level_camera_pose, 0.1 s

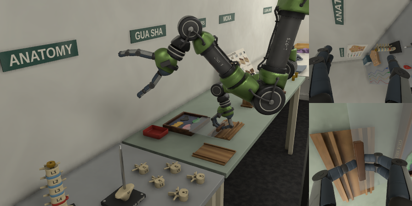R 333 696 1469, -21 97 15, -78 -26 57, 10, tips 0 -14 128, 12 13 129, -12 13 129. L -86 218 913, -95 32 3, 32 95 0, 126, tips 0 75 145, 12 -74 147, -12 -74 147. Base. Camera 722, -2 33 94, 100 6 0
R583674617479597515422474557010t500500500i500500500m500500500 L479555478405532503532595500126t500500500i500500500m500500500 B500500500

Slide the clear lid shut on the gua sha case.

R577674622479597515422474557000t500516490i500486492m500486491 L478555478
